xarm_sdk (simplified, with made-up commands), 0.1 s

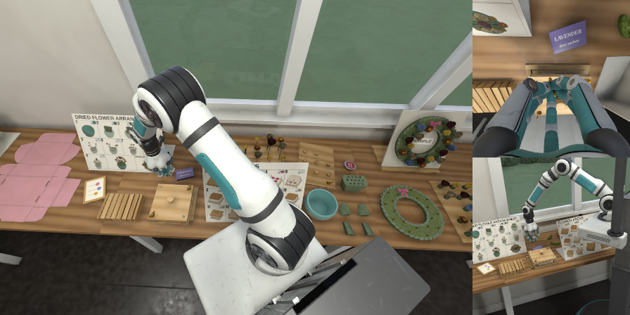R 582 173 139, -7 -2 -100, -100 -6 7, 3, tips 0 -8 145, 13 -5 145, 10 9 145, -4 6 148, -9 -3 147. Base. Camera 5 151 942, 49 -30 -82, -52 -86 0
arm.set_servo_cartesian([582.0, 172.9, 139.0, 176.0, -0.8, -86.5])
arm.set_gripper_position(18)
arm.move_thumb(0.0, -8.3, 144.8)
arm.move_index(12.7, -4.8, 144.5)
arm.move_middle(9.9, 9.1, 145.1)
arm.move_ring(-3.8, 6.1, 147.7)
arm.move_little(-9.2, -3.0, 147.4)
base.move(0.0, 0.0, 0.0)

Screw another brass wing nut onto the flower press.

arm.set_servo_cartesian([575.4, 209.4, 126.9, 178.3, -0.1, -83.1])
arm.set_gripper_position(0)
arm.move_thumb(0.0, -1.3, 140.9)
arm.move_index(2.9, -0.9, 138.8)
arm.move_middle(0.6, 0.9, 138.0)
arm.move_ring(6.1, -8.2, 136.5)
arm.move_little(6.2, 1.9, 137.0)
base.move(0.0, -0.1, 0.0)
